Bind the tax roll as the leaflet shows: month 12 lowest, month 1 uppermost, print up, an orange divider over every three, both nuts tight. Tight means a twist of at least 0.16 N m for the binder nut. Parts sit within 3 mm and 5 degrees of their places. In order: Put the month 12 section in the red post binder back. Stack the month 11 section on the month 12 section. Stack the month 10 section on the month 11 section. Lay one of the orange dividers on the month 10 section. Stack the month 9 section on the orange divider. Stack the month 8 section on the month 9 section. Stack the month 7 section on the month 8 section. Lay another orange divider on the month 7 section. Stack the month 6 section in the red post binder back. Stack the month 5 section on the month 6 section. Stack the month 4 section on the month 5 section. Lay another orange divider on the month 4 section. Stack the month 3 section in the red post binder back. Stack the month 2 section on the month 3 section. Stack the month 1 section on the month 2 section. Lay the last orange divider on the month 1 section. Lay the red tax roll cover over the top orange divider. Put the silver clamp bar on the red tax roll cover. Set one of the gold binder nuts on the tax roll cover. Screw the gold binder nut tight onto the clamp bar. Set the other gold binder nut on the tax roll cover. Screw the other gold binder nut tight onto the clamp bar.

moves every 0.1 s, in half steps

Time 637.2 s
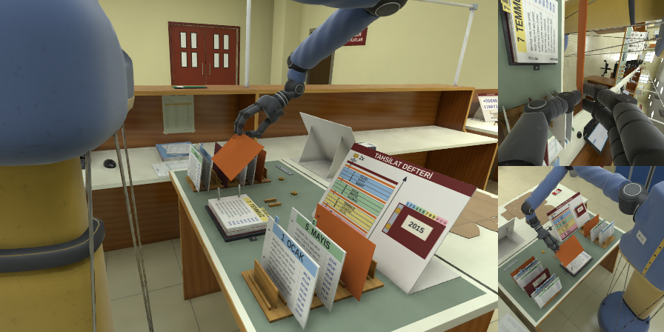C519 R496564527423557469448418478000t500491676i515509677m485509678e579454458

R528580448484500537500
R524584453484500537500
R518586464484500535500
R513588471485500534500e456570615
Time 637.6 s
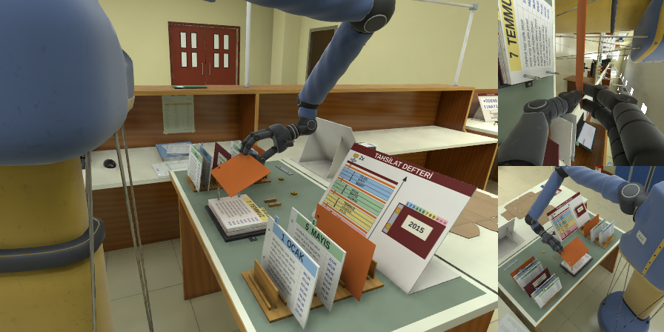C519 R501581519412530464472405489000t500491676i515509677m485509678e575463470

R507582479486500531500e442572631
R506574484487500529500e426566641
R503564488489500523500e421560634
R502554490491500518500
